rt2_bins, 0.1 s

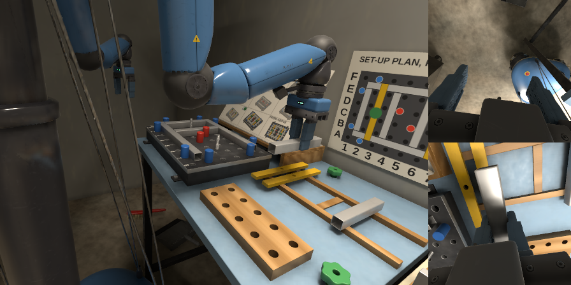R 364 -383 139, 0 -1 -100, -41 -91 1, 25. L 433 464 131, 0 0 -100, 0 -100 0, 94. Base. Camera -244 -519 331, 78 52 -34, 58 -81 9

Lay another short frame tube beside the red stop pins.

0 129 151 129 128 128 128 218 128 128 128 128 128 128 0 128 128 128
